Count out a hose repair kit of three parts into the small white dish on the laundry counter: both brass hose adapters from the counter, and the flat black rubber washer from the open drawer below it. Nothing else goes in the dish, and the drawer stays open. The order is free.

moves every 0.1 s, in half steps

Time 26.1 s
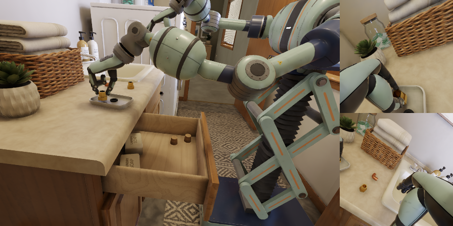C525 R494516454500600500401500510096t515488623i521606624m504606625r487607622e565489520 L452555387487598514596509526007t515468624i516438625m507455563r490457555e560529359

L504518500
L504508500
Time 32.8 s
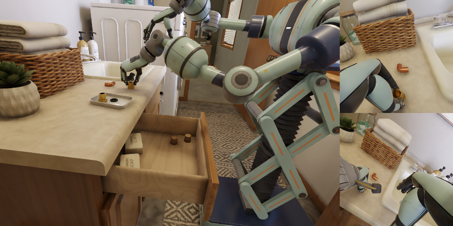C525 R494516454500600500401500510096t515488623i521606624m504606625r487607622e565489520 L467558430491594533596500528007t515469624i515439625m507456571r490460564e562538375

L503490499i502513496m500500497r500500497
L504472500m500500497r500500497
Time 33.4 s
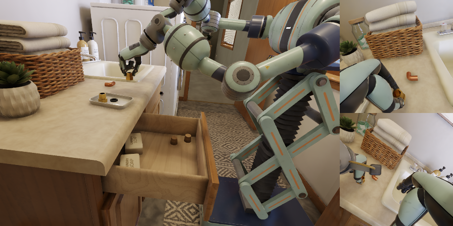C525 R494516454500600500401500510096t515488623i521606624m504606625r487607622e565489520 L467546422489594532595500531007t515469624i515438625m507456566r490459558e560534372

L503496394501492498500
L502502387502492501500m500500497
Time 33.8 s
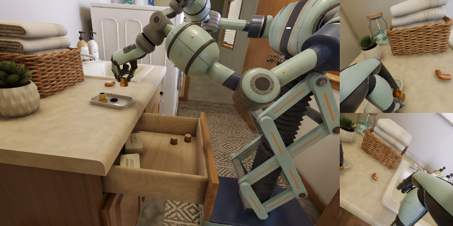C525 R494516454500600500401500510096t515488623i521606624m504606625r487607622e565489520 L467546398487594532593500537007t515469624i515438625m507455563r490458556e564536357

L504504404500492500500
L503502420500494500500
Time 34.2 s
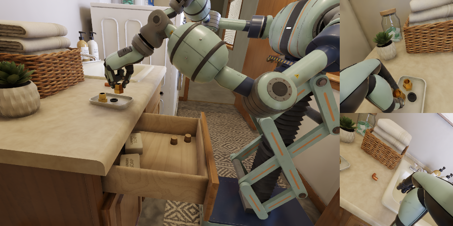C525 R494516454500600500401500510096t515488623i521606624m504606625r487607622e565489520 L467546383486594532591500541007t515469624i515438625m507455563r490458556e568536348

hold
L504500502
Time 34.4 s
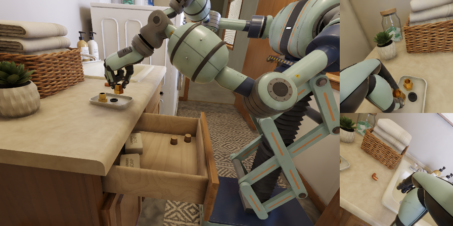C525 R494516454500600500401500510096t515488623i521606624m504606625r487607622e565489520 L467546383486594532591500541007t515469624i515438625m507455563r490458556e568536348

hold
hold
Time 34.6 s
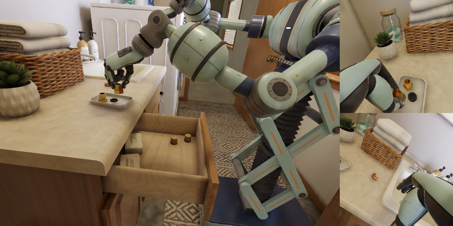C525 R494516454500600500401500510096t515488623i521606624m504606625r487607622e565489520 L467546383486594531591500541007t515469624i515438625m507455563r490458556e568536348

L504520497
L503538499498498499500
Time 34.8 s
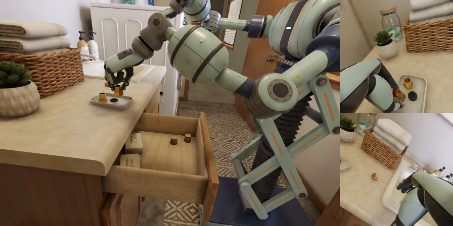C525 R494516454500600500401500510096t515488623i521606624m504606625r487607622e565489520 L467549382486594531591500541007t515469624i515438625m507455563r490458556e569536348

L503544499
L503536499500500500500
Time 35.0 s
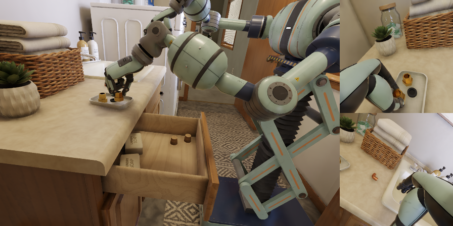C525 R494516454500600500401500510096t515488623i521606624m504606625r487607622e565489520 L467554382486594531591500541007t515469624i515438625m507455563r490458556e570538348

L503528499
L503518499
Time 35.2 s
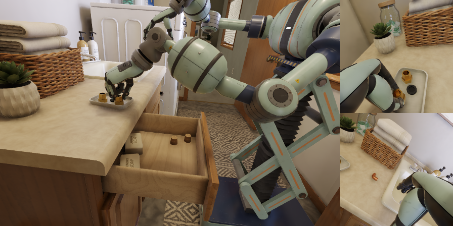C525 R494516454500600500401500510096t515488623i521606624m504606625r487607622e565489520 L467556382486594531591500541007t515469624i515438625m507455563r490458556e570540348

L504508500
hold
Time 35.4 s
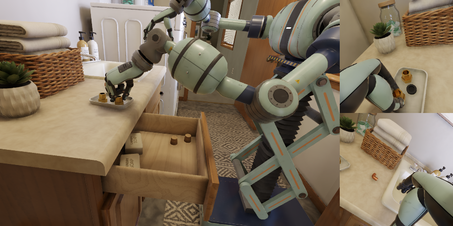C525 R494516454500600500401500510096t515488623i521606624m504606625r487607622e565489520 L467556382486594531591500541007t515469624i515438625m507455563r490458556e571540348

hold
L503504499
Lt502490497i502510497r500499500
Lt501496499i501504499r500499500
Lt499500500i500499500r500501500
Lt499501500r500501500
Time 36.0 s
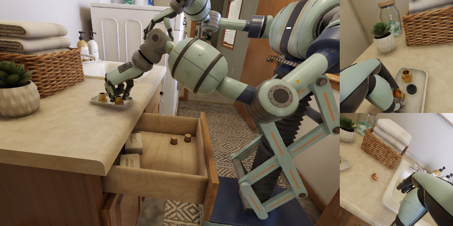C525 R494516454500600500401500510096t515488623i521606624m504606625r487607622e565489520 L467557382486594531591500541009t515470624i516437626m507455563r490458556e571540348

Li499499500
Lt500501500
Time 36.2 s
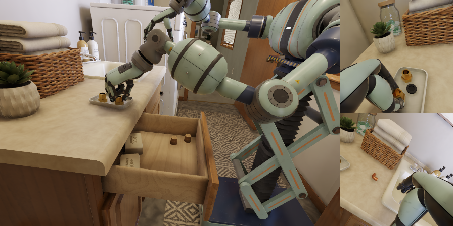C525 R494516454500600500401500510096t515488623i521606624m504606625r487607622e565489520 L467557382486594531591500541010t515471624i515436626m507455563r490458556e571540348

Lt500503500i500497500
Lt500507500i500492500m500501503r500501503
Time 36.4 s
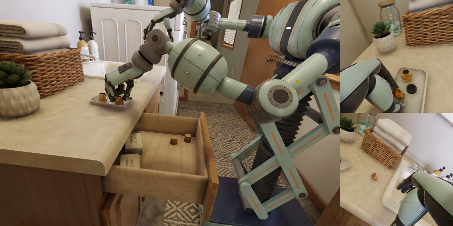C525 R494516454500600500401500510096t515488623i521606624m504606625r487607622e565489520 L467557382486594531591500541013t515472624i515435626m507455563r490458556e571540348

Lt500510500i500489500m500502504r500501505
Lt500507500i500492500m499502507r500502506
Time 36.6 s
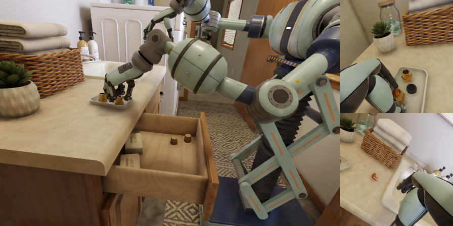C525 R494516454500600500401500510096t515488623i521606624m504606625r487607622e565489520 L467557382486594531591500541022t515479624i515427626m507457566r490459560e571540348

Li500497500m499501507r500501506
Lm500500506r500500505
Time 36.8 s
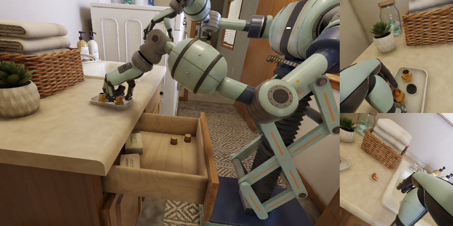C525 R494516454500600500401500510096t515488623i521606624m504606625r487607622e565489520 L467557382486594531591500541024t515480624i515426626m506457571r490460564e571540348

L503498499m500499504
L503480499
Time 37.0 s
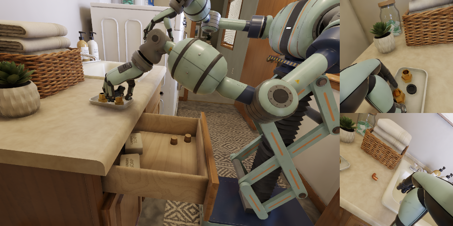C525 R494516454500600500401500510096t515488623i521606624m504606625r487607622e565489520 L467556382486594531591500541024t515481624i515426626m506457574r490460565e571540348

L505458498e476468507
L512432500
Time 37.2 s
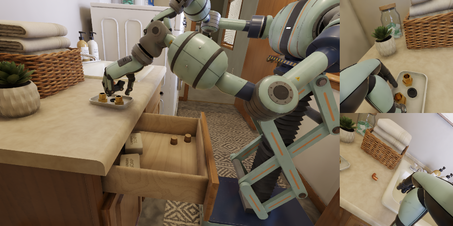C525 R494516454500600500401500510096t515488623i521606624m504606625r487607622e565489520 L467551382486594531591500541025t515481624i515426626m506456574r490459566e570538348

L523418499
L548418499
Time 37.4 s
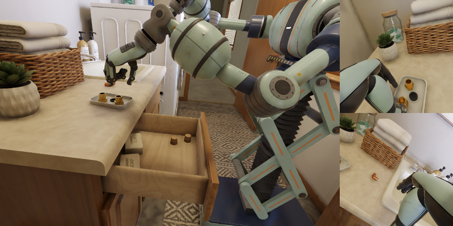C525 R494516454500600500401500510096t515488623i521606624m504606625r487607622e565489520 L470541382486594531591500541025t515481624i515426626m506456574r490459566e568535346

L573426499
L588438498
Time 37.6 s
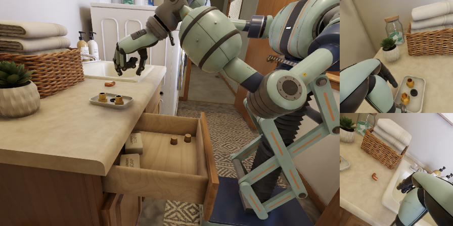C525 R494516454500600500401500510096t515488623i521606624m504606625r487607622e565489520 L478533382485594531591501541025t515481624i515426626m506456574r490459566e569534343

L592448498
L582460499
